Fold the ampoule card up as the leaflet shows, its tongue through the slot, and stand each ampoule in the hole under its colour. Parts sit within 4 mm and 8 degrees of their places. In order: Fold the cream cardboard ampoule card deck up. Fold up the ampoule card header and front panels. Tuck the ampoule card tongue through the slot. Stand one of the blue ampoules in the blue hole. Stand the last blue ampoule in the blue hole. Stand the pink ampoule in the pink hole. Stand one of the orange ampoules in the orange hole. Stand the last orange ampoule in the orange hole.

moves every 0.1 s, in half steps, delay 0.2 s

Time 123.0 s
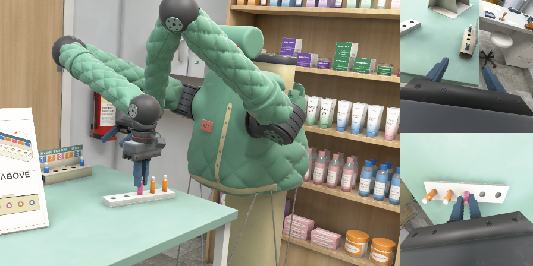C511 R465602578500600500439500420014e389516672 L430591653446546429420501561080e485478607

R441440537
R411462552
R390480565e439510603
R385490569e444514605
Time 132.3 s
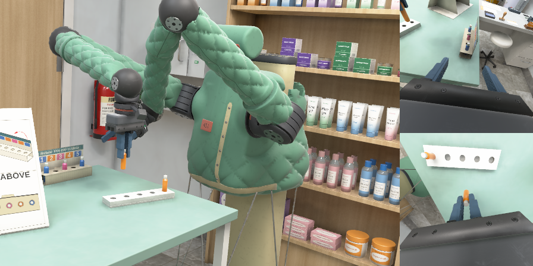C511 R447588593500600500439500420014e379509693 L429592653446546429420501561080e485478607

R380502538e460532582
R380506538e466532579
R380508538e469532576
R387518537e473538566
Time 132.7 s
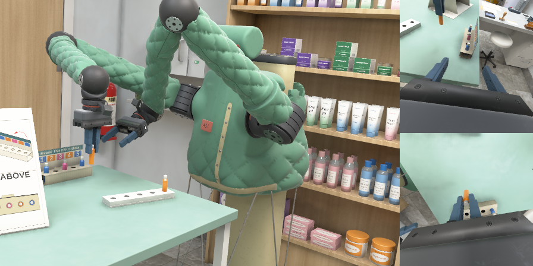C511 R421588601500600500440500420014e371513712 L430591653446545429420501561080e485478607

R400526533e476538555
R429536523e483536534
R465534513
R490522504
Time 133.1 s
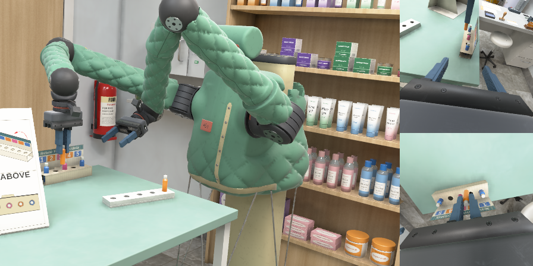C511 R398593609500600500439500420014e365519727 L430591653446545429420501561080e485478607

R499504501
hold
hold
hold
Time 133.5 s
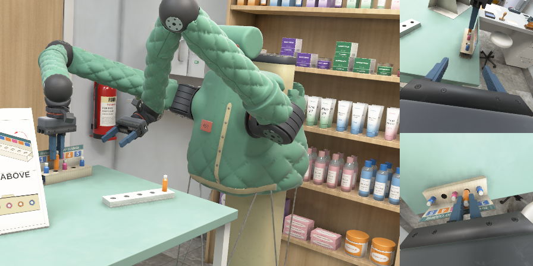C511 R395597609500600500439500420014e364522729 L430591653446546429420501561080e486478607

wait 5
R503498500
R501500499
R500502497
R501504499
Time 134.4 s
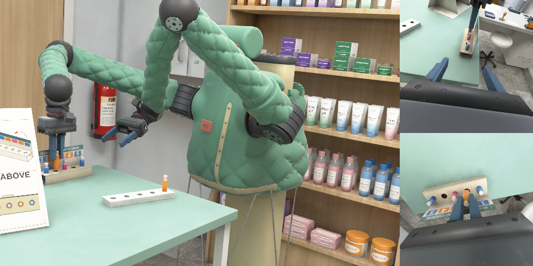C511 R395597610500600500439500420014e364522730 L430591653446545429420501561080e486478607

R503508500
R503510500
R503510500
R503508500
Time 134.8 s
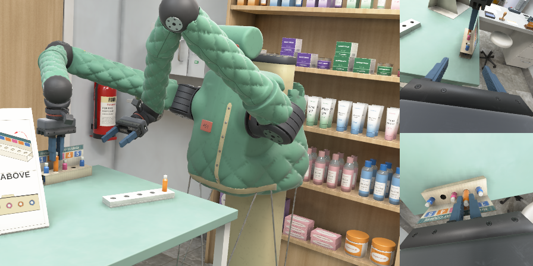C511 R395599609500600500439500420014e364523729 L430591653446546429420501561080e486478607

R503508500
R501508501
R501510501
R503510500
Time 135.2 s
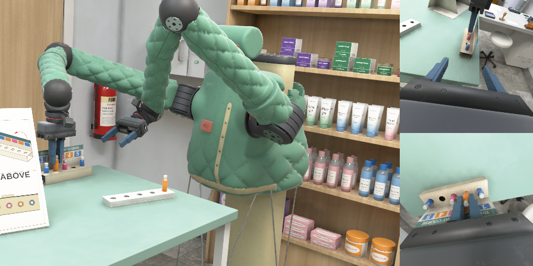C511 R395601609500600500439500420014e363524729 L430591653446546429420501561080e486478607

R503510500
R503508500
R503508500
R503508500500500500510
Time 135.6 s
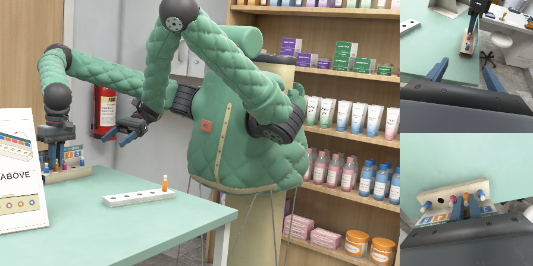C511 R395604609500600500439500420014e363526729 L430591653446546429420501561080e486478607

R503504500500500500508
hold
hold
hold
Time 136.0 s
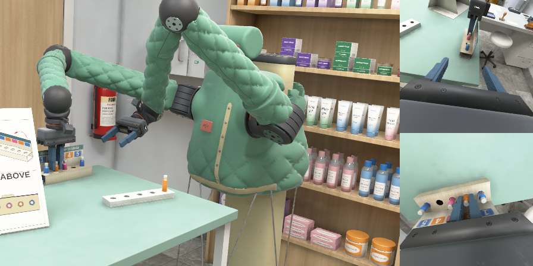C511 R395606609500600500439500420020e363527728 L430591653446546429420501561080e486478607

hold
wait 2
R503476500
R503450500e504484499
R510428499e508470500
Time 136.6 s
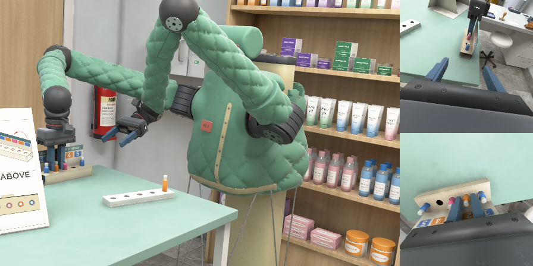C511 R395606609500600500439500420022e363527728 L430591653446546429420501561080e486478607

R524422496e510468493
R558434487e513472473
R592452479e516474453
R619476475e520480435
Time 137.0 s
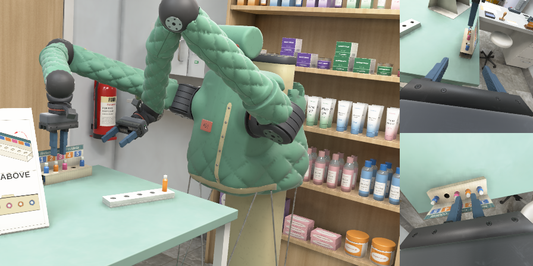C511 R398592609500600500439500420022e364521729 L430591653446545429420501561080e485478607

R627486472500500500503e523482426
R636492472e527484417
R636496472e531484412
R633500472e535486411
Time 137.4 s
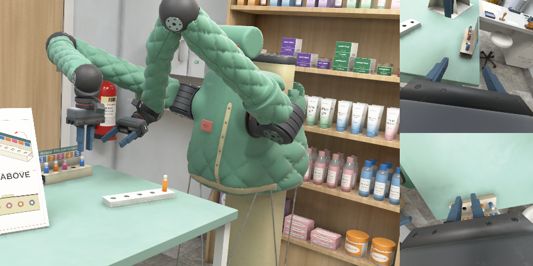C511 R422588603500600500439500420022e369514718 L430591653446546429420501560080e485478607

R633504472e540490407
R634506473e544492405
R636510472e549494402
R633516472500500500503
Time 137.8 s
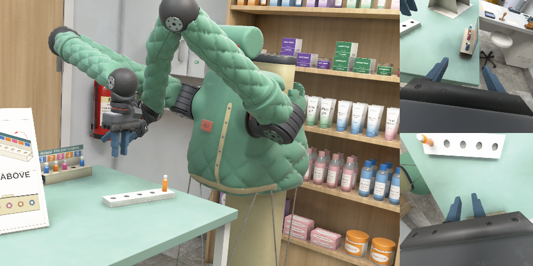C511 R449588597499600500439500420025e377509699 L430591653446545429420501561080e485478607

R624524474
R600530479
R569532487
R534520494
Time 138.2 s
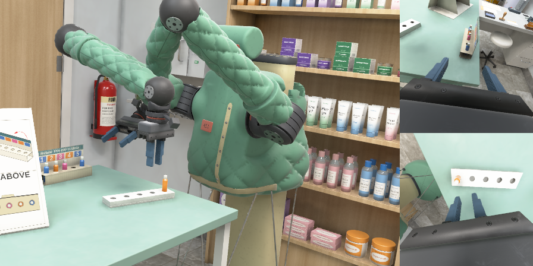C511 R476593592499600501439500420028e389506679 L430591653446545429420501560080e485478607

hold
hold
R501498501
hold
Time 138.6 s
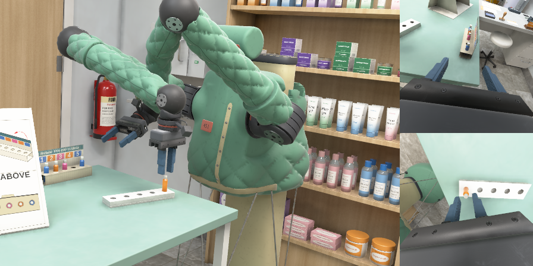C511 R482597591499600501439500421028e393508672 L430591653446546429420501561080e485479607

hold
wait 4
R503514500
R504530501e496520490
R504538501e497520489
